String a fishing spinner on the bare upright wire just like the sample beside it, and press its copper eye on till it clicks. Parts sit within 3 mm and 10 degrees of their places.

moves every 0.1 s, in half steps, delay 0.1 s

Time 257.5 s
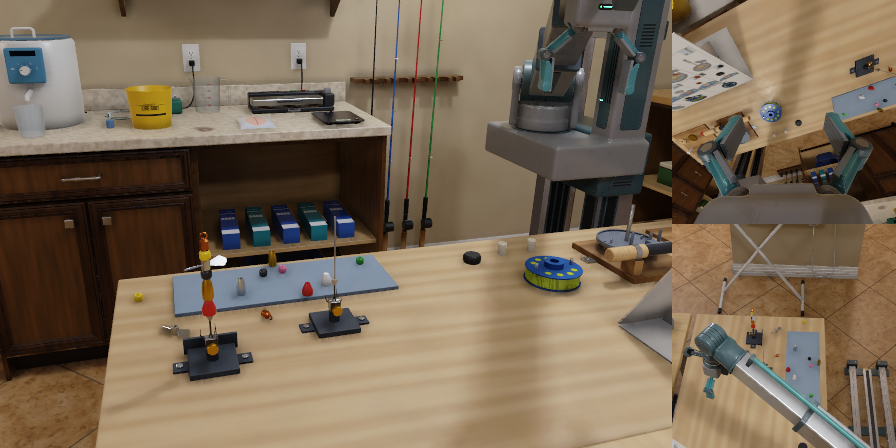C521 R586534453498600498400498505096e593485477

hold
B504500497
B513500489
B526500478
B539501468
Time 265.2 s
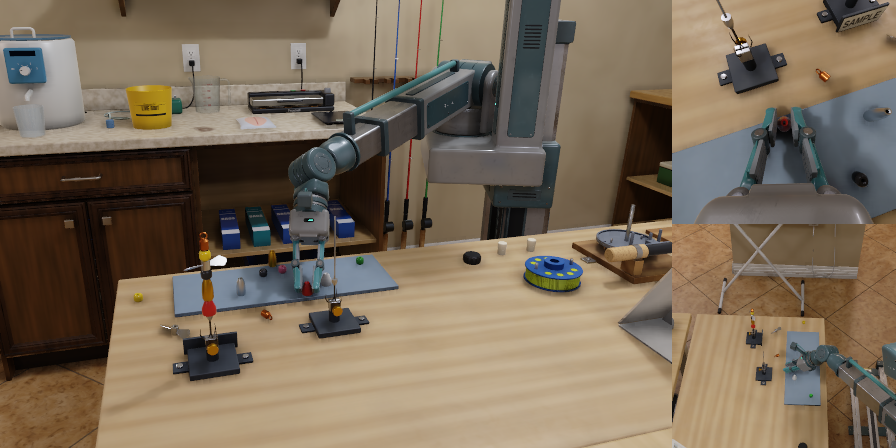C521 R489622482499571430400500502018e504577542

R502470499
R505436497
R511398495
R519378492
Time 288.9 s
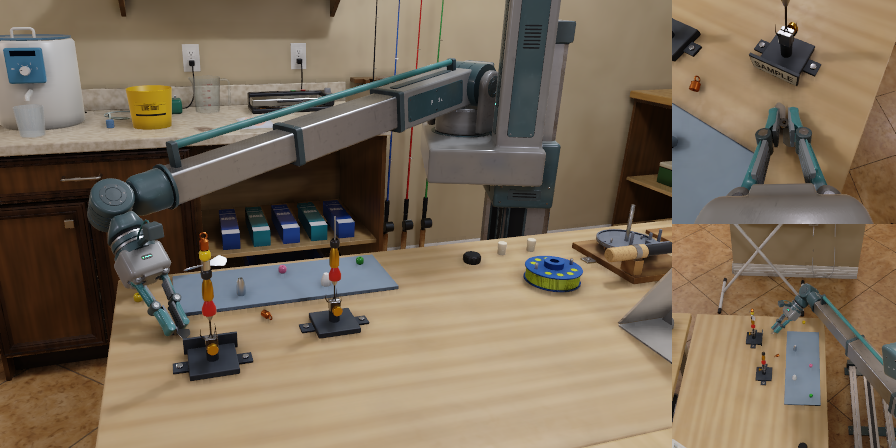C521 R438624451554567449431500428011e425583498

hold
R504474499
R513446501500504500500
R534418504501516502500
R555408507501528502500
R579412510500534500500
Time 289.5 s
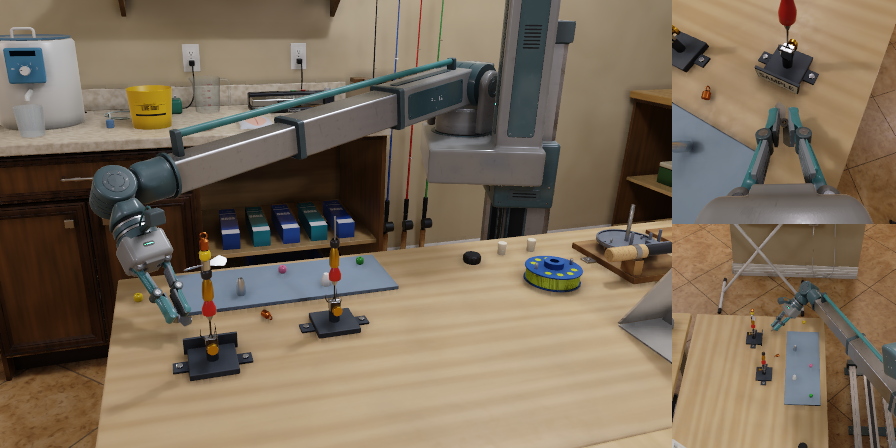C521 R440616451552567448429500430011e428576499

R592418511500536500500
R599426511499538498500
R601428512497538499500
R601430512498538501500
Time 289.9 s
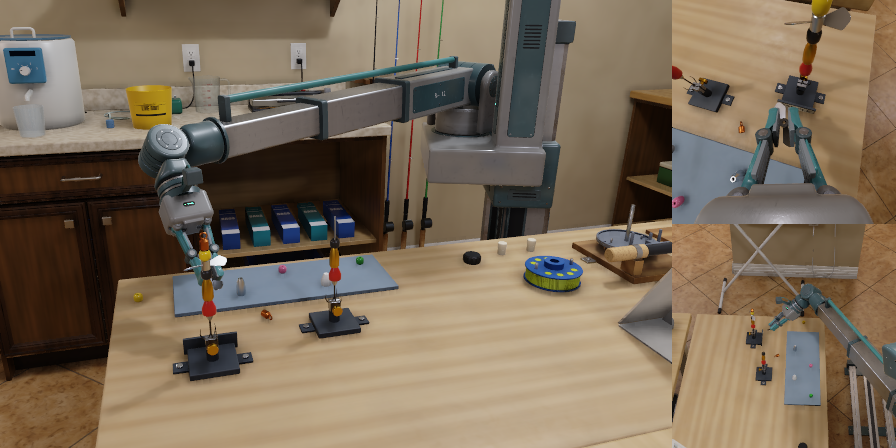C521 R455601453539568438415500447011e450562507

R601430512500536500500
R600430513500536500500
R600430513500536500500
R600430513500538500500
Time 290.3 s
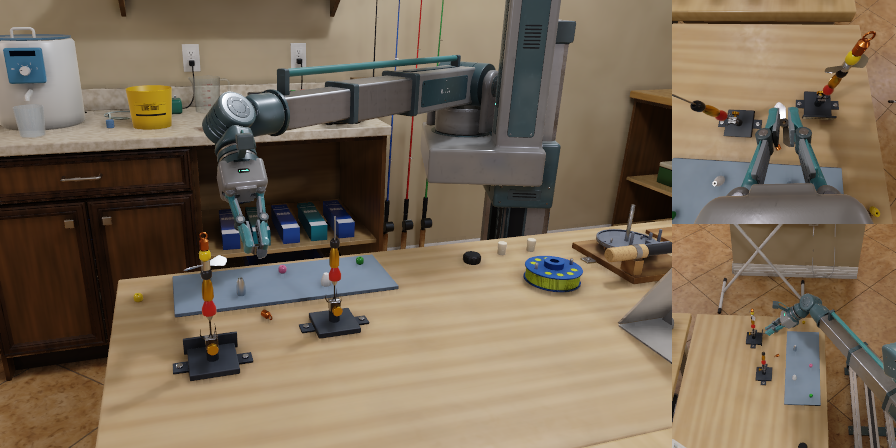C521 R473589455524568430405500467011e475551514

R599432511500536500500
R592438511499532498500
R582450511497528499500
R566474509500522500500
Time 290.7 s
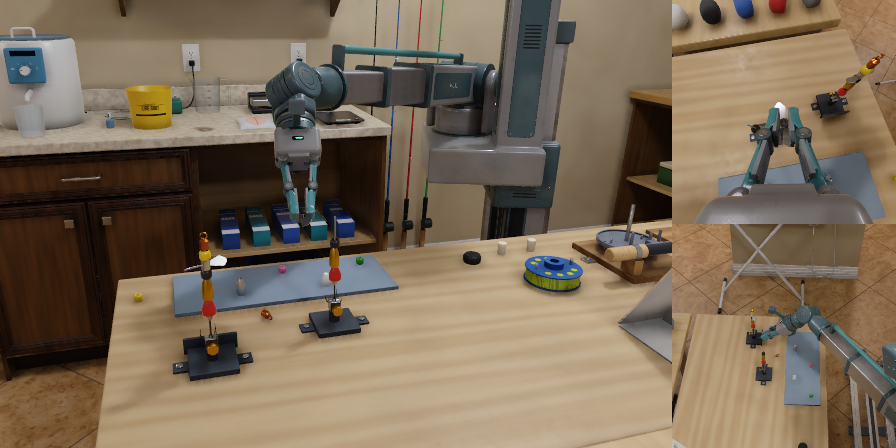C521 R490577458508568427401500489011e499541520

R552496506500514500500
R533512502
R516520502
R504518499
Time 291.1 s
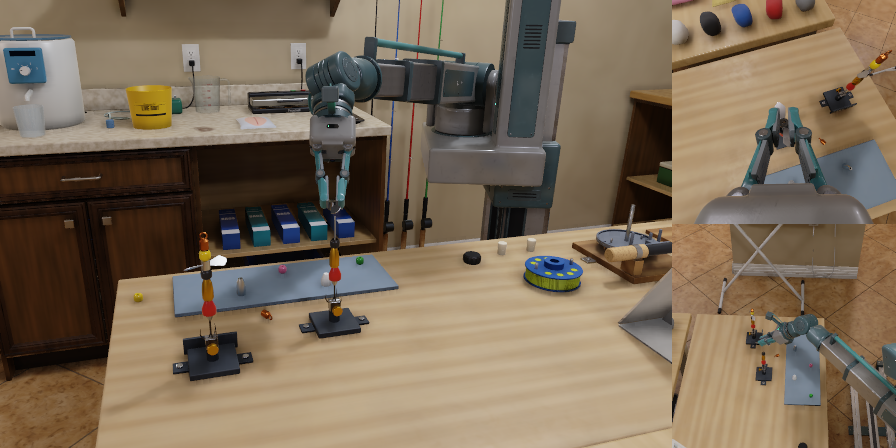C521 R500574459500568426400500500011e512539523

R501514497500500500500
R499510498
R500508500
R499506503
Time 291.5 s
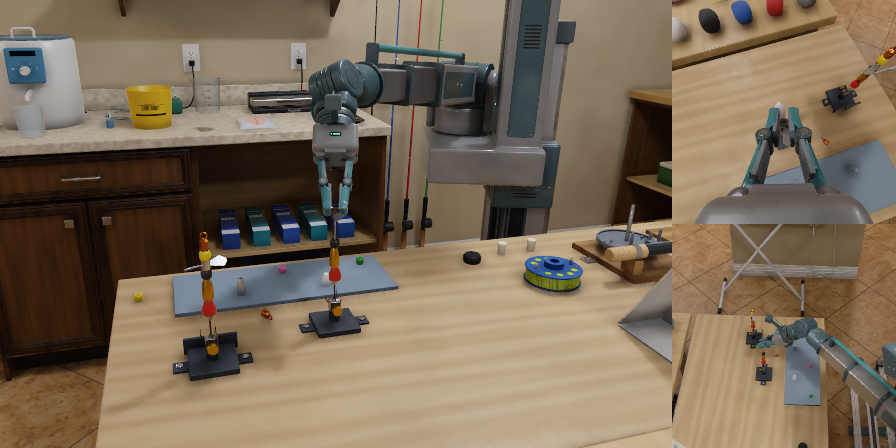C521 R501577459500567426400500500011e513541522

hold
hold
hold
hold
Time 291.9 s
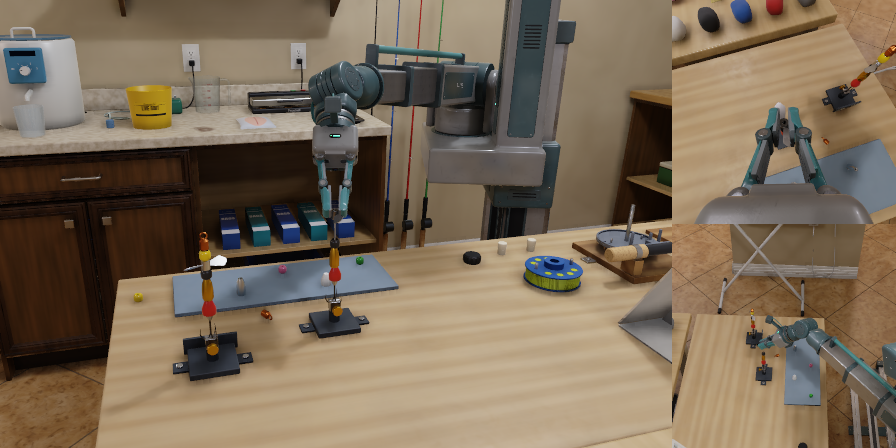C521 R501577459500567426400500500011e513542523

R500522500
R500542500
R500548500
R500536500500502500521
R501520502
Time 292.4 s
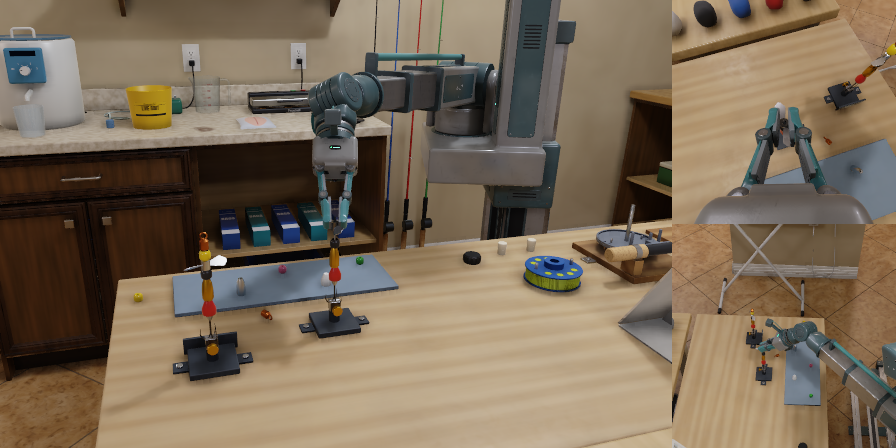C521 R501583459500567426400500500011e513546523

hold
R500502500
hold
hold
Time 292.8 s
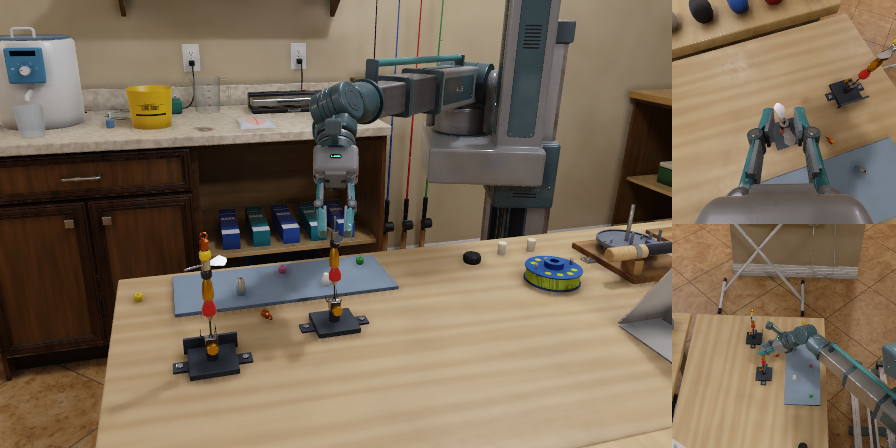C521 R501586459500568426400500500032e513548523

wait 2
R500478522
R497458545
R483450564
R461464564
